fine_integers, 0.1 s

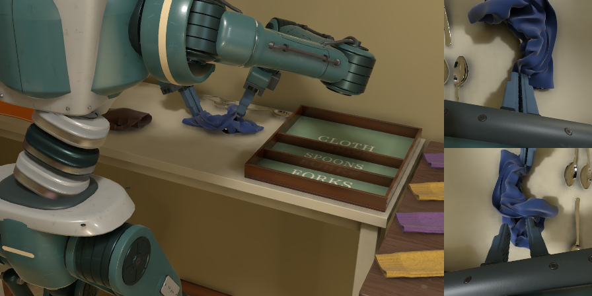R 488 -154 68, 2 42 -91, 98 17 10, 25. L 512 -22 18, -5 -47 -88, -92 37 -14, 2. Base. Camera -886 -650 719, 82 33 -46, 38 -93 1
48849,-15395,6821,-18078,-21949,-4986,2539,51173,-2233,1844,15197,-23306,5381,237,0,0,0

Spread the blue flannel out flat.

48638,-15437,6233,-18493,-21811,-4664,1639,51177,-2240,1750,15216,-23320,5411,304,-3,13,3
